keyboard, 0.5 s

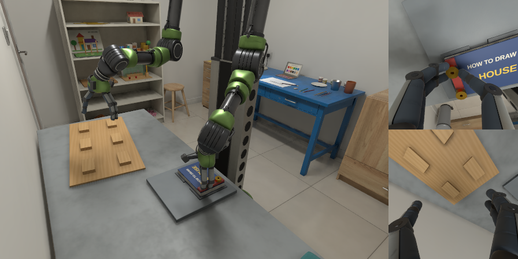R -378 387 875, -9 98 -17, 96 5 -26, 122, tips 0 -70 146, 12 69 147, -12 69 147. L 49 545 648, -1 100 -1, -18 1 98, 16, tips 0 17 145, 12 -16 146, -12 -15 146. Base. Camera 611, 1 46 89, 100 -2 0

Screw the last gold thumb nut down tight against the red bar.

R> x1 L> d1 s1 e63 x15
